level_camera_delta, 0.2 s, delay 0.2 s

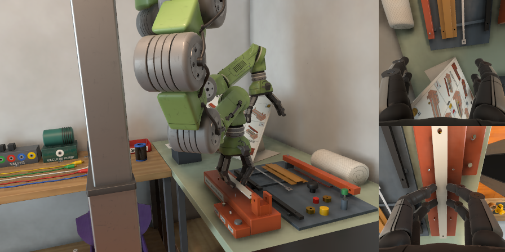R 124 395 943, 0 100 0, -96 0 -28, 16, tips 18 -16 146, 18 16 146, -18 16 146, -18 -16 146. L 295 266 1296, 12 99 -9, -98 11 -15, 126, tips 18 74 147, 18 -74 147, -18 -74 147, -18 74 147. Base. Camera 472, -1 22 98, 100 6 0

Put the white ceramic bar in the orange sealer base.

R500510499500500500485t500513495i500481492m500481492r500520492 L500500500500500500500
